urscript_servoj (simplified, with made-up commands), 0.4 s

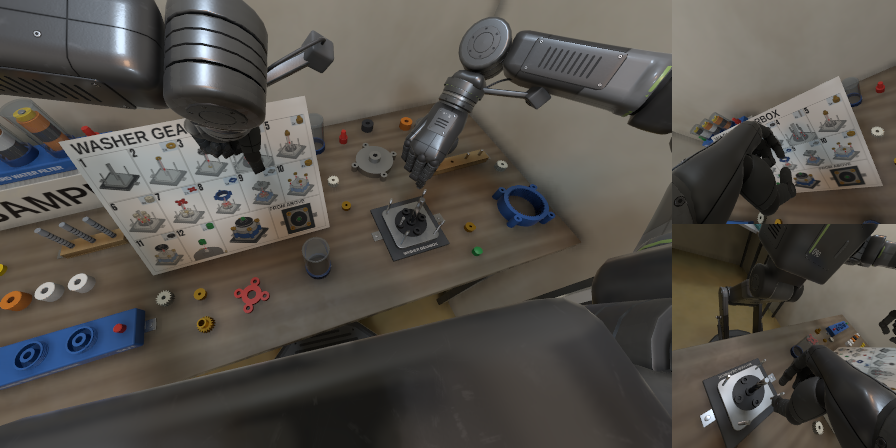R joints 99 61 -103 99 130 -87 -93, 362 -265 161, -3 -2 -100, -61 79 0, 8, tips 15 30 124, 15 63 126, 6 44 74, -10 40 66, -21 39 59. L joints 119 22 -98 124 81 -99 123, 379 58 263, 0 -1 -100, -91 -42 0, 6, tips 17 -32 106, 18 -62 108, 6 -44 75, -10 -40 66, -22 -39 59. Torso joints 311. Base. Head -12 59. Camera 71 -16 565, 48 -11 -87, -21 -98 0
right: servoj([1.7305, 1.0684, -1.7918, 1.7334, 2.2665, -1.5109, -1.6206])
right: rq_move(235)
right: set_thumb([0.015, 0.030, 0.124])
right: set_index([0.015, 0.063, 0.126])
right: set_middle([0.006, 0.044, 0.074])
right: set_ring([-0.010, 0.040, 0.066])
right: set_little([-0.021, 0.039, 0.059])
left: servoj([2.0722, 0.3864, -1.7118, 2.1564, 1.4209, -1.7246, 2.1496])
left: rq_move(240)
left: set_thumb([0.017, -0.032, 0.106])
left: set_index([0.018, -0.062, 0.108])
left: set_middle([0.006, -0.044, 0.075])
left: set_ring([-0.010, -0.040, 0.066])
left: set_little([-0.022, -0.039, 0.059])
set_torso([0.311])
set_base([0.000, 0.000, 0.0000])
set_head([-0.2080, 1.0274])

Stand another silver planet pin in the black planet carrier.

right: servoj([1.6842, 1.1417, -1.8270, 1.5577, 2.2699, -1.3238, -1.4053])
right: rq_move(233)
right: set_index([0.016, 0.063, 0.126])
right: set_ring([-0.010, 0.040, 0.065])
left: servoj([2.0678, 0.3872, -1.7158, 2.1582, 1.4159, -1.7218, 2.1515])
left: set_thumb([0.017, -0.032, 0.107])
left: set_middle([0.006, -0.043, 0.074])
left: set_little([-0.021, -0.039, 0.059])
set_torso([0.313])
set_base([0.000, 0.000, 0.0001])
